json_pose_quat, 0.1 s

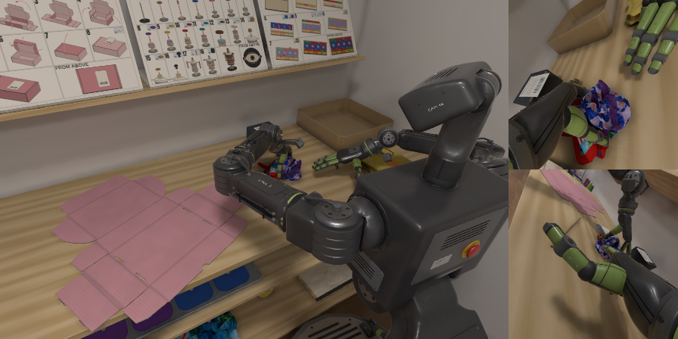R 457 -151 770, 9 17 -98, 45 87 19, 96, tips 120 35 37, 26 142 98, 4 149 105, -17 143 100, -32 51 108. L 587 12 765, -8 -4 -100, -66 75 2, 96, tips 14 3 124, 21 -105 125, 4 -153 102, -17 -145 98, -38 -123 85. Base. Camera -291 546 1466, 75 -34 -57, -40 -91 2
{"right": {"position": [0.457, -0.151, 0.770], "rotation": [0.024, 0.235, 0.967, 0.093], "gripper": 0.096, "thumb": [0.120, 0.035, 0.037], "index": [0.026, 0.142, 0.098], "middle": [0.004, 0.149, 0.105], "ring": [-0.017, 0.143, 0.100], "little": [-0.032, 0.051, 0.108]}, "left": {"position": [0.587, 0.012, 0.765], "rotation": [0.044, 0.352, -0.935, 0.004], "gripper": 0.096, "thumb": [0.014, 0.003, 0.124], "index": [0.021, -0.105, 0.125], "middle": [0.004, -0.153, 0.102], "ring": [-0.017, -0.145, 0.098], "little": [-0.038, -0.123, 0.085]}, "base": [0.000, 0.000, 0.000]}

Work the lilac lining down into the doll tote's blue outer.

{"right": {"position": [0.456, -0.149, 0.770], "rotation": [0.025, 0.252, 0.963, 0.093], "ring": [-0.017, 0.142, 0.100], "little": [-0.029, 0.043, 0.104]}, "left": {"position": [0.587, 0.012, 0.763], "rotation": [0.045, 0.352, -0.935, 0.004], "thumb": [0.015, 0.002, 0.125], "index": [0.022, -0.106, 0.124], "middle": [0.005, -0.154, 0.102], "ring": [-0.017, -0.144, 0.098]}}
